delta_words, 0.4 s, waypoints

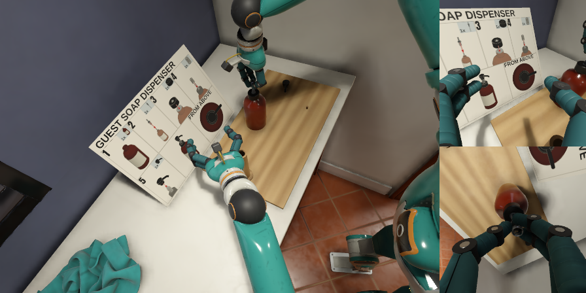R 2 552 545, -1 100 10, -54 -9 84, 3, tips 0 -9 145, 12 8 146, -12 14 147. L -122 557 370, -39 24 89, 92 1 40, 84, tips 0 51 145, 12 -50 147, -12 -50 147. Base. Camera 765, -15 84 52, 99 17 0

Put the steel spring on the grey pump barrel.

R down 23 tipaway 0 close 3t500509496i500497498m500489495 L right 0 open 1t500501500i500499500m500499500 B500500500
